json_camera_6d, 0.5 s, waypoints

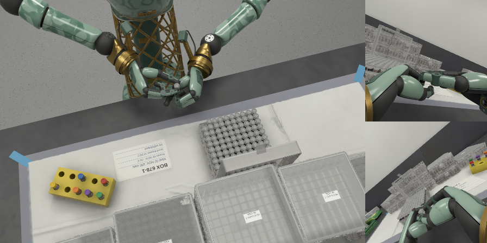R -18 -82 734, 99 12 9, -8 94 -34, 1, tips 13 29 104, 13 49 105, 5 36 56. L -36 -40 756, -82 57 7, -41 -66 62, 0, tips 18 -40 100, 18 -37 54, 4 -32 53. Camera 705, -2 -44 -90
{"right": {"position": [-0.018, -0.082, 0.734], "rotation": [0.126, -0.333, -0.934, -0.080, 0.935, -0.344], "gripper": 0.001, "thumb": [0.013, 0.029, 0.104], "index": [0.013, 0.049, 0.105], "middle": [0.005, 0.036, 0.056]}, "left": {"position": [-0.036, -0.040, 0.756], "rotation": [-0.401, -0.483, -0.778, -0.410, -0.664, 0.625], "gripper": 0.000, "thumb": [0.018, -0.040, 0.100], "index": [0.018, -0.037, 0.054], "middle": [0.004, -0.032, 0.053]}}

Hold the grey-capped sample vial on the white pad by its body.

{"right": {"position": [-0.019, -0.080, 0.734], "rotation": [0.124, -0.360, -0.925, 0.062, 0.933, -0.355], "gripper": 0.000, "thumb": [0.014, 0.039, 0.101], "index": [0.014, 0.039, 0.102], "middle": [0.005, 0.038, 0.053]}, "left": {"position": [-0.037, -0.039, 0.756], "rotation": [-0.401, -0.484, -0.778, -0.410, -0.664, 0.625], "gripper": 0.000, "thumb": [0.015, -0.059, 0.092], "index": [0.018, -0.031, 0.051], "middle": [0.006, -0.027, 0.050]}}
